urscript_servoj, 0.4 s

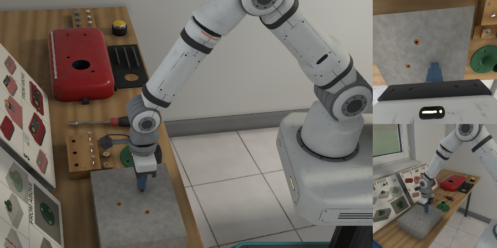R joints -11 38 111 0 31 1, 550 95 86, 0 0 -100, 18 -98 0, 0. Torso joints 506. Base. Camera 573 1061 1065, -10 -77 -63, -100 6 7
servoj([-0.1918, 0.6639, 1.9404, -0.0021, 0.5365, 0.0104])
rq_move(255)
set_torso([0.506])
set_base([0.000, 0.000, 0.0000])

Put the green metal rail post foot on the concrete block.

servoj([-0.0650, 0.6146, 1.9554, -0.0023, 0.5705, -0.2499])
